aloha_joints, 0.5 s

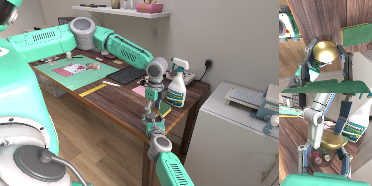R joints 39 44 110 112 -23 13 75, 524 -75 46, 64 76 -13, 77 -64 1, 67. L joints 103 -8 64 67 -66 -71 -14, 523 -76 80, -1 1 -100, 99 15 0, 66. Torso joints 229. Base. Camera 67 -460 540, 59 62 -52, 73 -68 3
[1.803, -0.138, 1.114, 1.165, -1.145, -1.238, -0.245, 0.57, 0.686, 0.774, 1.915, 1.950, -0.409, 0.225, 1.315, 0.57, 0.229, 0.000, 0.000, 0.000]

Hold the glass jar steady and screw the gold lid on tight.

[1.737, -0.110, 1.212, 1.173, -1.268, -1.292, -1.320, 0.49, 0.674, 0.770, 1.926, 1.945, -0.415, 0.215, 1.318, 0.49, 0.230, 0.000, 0.000, 0.000]
